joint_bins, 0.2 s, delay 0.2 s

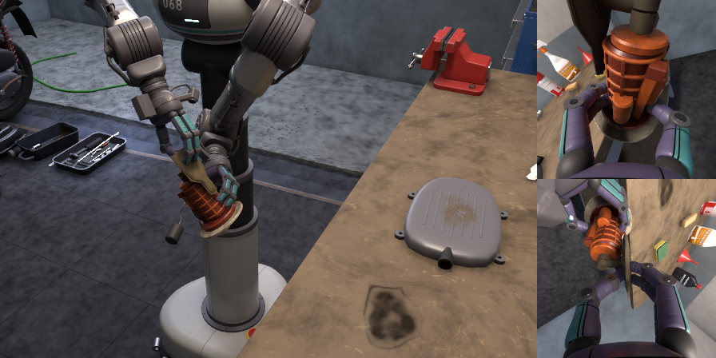R joints 102 -23 56 44 -41 -36 -35, 403 199 190, 23 57 -79, -1 81 58, 1, tips 0 -6 95, 8 7 96, -8 7 96. L joints 93 22 29 113 16 103 28, 386 227 108, 84 50 -22, 30 -76 -58, 27, tips 0 20 95, 8 -19 96, -8 -19 96. Torso joints 410. Camera 890 586 555, -74 -39 -55, -47 88 0

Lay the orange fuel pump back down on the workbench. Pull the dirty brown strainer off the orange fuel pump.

135 135 130 136 129 127 128 0 128 128 128 128 128 128 128 128 128 128 128 128 128 128 128 128 39 128 128 128 128 128 128 128 128 128 128
